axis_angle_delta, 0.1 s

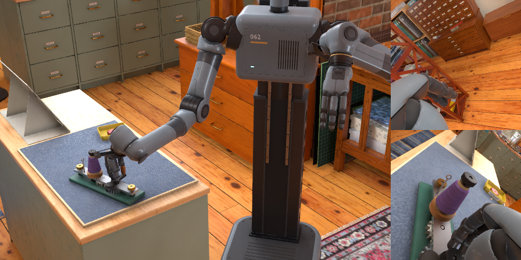R 476 -502 83, 0 0 -100, -77 -64 0, 19, tips 16 29 124, 25 65 125, 6 65 124, -13 41 57. L 557 215 429, 0 1 -100, -100 1 0, 96, tips 17 13 122, 29 -106 123, 6 -107 125, -18 -107 121. Base. Camera 1976 252 1094, -85 -26 -45, -27 96 -3

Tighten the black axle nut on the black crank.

right position: 0.0 -0.1 0.0; rotation: 0.01 0.22 0.98 0.9; gripper: 0.6; thumb: 0.0 0.0 0.0; index: 0.0 -0.1 0.0; middle: 0.0 -0.1 -0.1; ring: 0.0 0.0 0.1
left position: -0.1 0.0 0.1
base: 0.0 0.0 0.0
